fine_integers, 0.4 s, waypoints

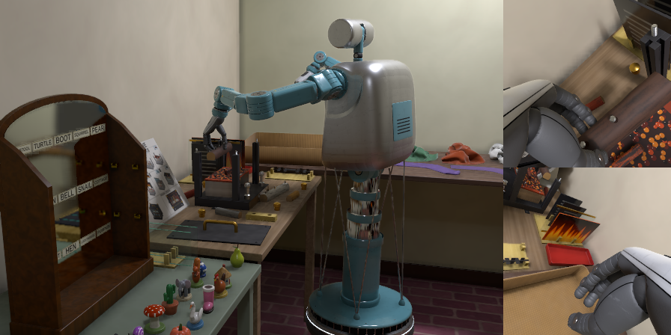R 542 -316 353, 0 0 -100, 50 87 0, 18, tips 15 30 124, 24 63 125, 6 63 125. L 452 415 208, -33 -14 -93, -86 -37 36, 30, tips 15 -25 124, 24 -70 125, 6 -71 125. Base. Camera -1096 2126 644, 61 -76 -22, -78 -63 0
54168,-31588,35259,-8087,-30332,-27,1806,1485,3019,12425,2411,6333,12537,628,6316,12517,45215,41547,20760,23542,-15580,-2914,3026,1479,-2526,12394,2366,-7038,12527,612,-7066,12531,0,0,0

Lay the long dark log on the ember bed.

54188,-31597,35270,-8089,-30332,21,1776,1478,3051,12463,2417,6352,12542,629,6399,12512,44663,41286,16100,23506,-15543,-2918,1610,1654,-4211,11951,2274,-6158,12316,639,-6201,12208,-10,34,3
